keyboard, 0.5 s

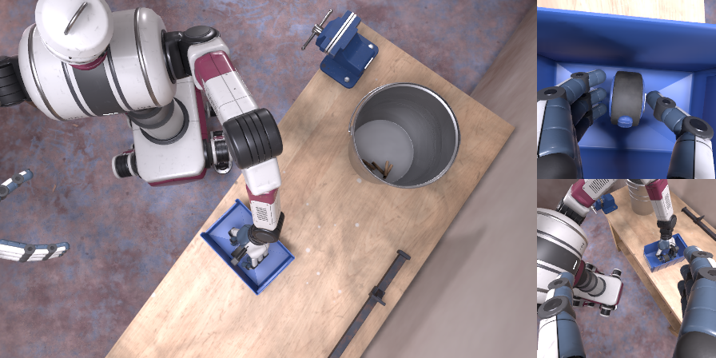R -403 791 26, 68 64 35, 44 1 -90, 126, tips 0 -75 145, 23 74 147, 0 74 147, -23 74 147. L -69 1316 -65, -32 89 -32, -70 0 71, 48, tips 0 34 145, 23 -33 147, 0 -32 147, -23 -32 146. Camera 2251, 1 99 11, 100 -1 0

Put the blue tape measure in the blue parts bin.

L> a1 r78 w1
